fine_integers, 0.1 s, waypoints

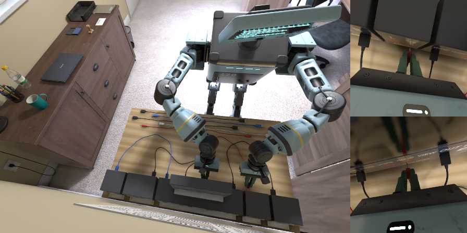R 685 -135 63, 50 1 -87, 1 -100 0, 10. L 683 74 61, 49 0 -87, 0 -100 0, 10. Base. Camera 842 -183 932, -48 -15 -86, -16 98 -8
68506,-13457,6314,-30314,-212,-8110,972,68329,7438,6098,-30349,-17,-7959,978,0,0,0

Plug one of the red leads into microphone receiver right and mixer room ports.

70069,-13464,6366,-30503,33,-8093,5,69840,7395,6149,-30319,-179,-7978,0,20,4,-4
